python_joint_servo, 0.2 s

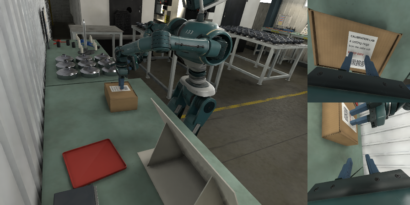R joints 76 77 -121 131 -48 -34 26, 428 -203 988, 82 48 -30, 26 16 95, 40. L joints 98 4 -116 77 104 -67 69, 483 -19 949, 1 0 -100, 1 -100 0, 36. Torso joints 463. Base. Camera 706 1041 1454, -34 -80 -49, -94 34 9
right.servo_j([1.333, 1.342, -2.112, 2.291, -0.831, -0.588, 0.458])
right.gripper.move(0.040)
left.servo_j([1.702, 0.069, -2.031, 1.340, 1.807, -1.165, 1.209])
left.gripper.move(0.036)
torso.move(0.463)
base.move(0.000, 0.000, 0.000)

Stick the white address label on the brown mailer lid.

right.servo_j([1.331, 1.340, -2.111, 2.290, -0.835, -0.591, 0.462])
left.servo_j([1.727, 0.092, -2.031, 1.465, 1.780, -1.149, 1.307])
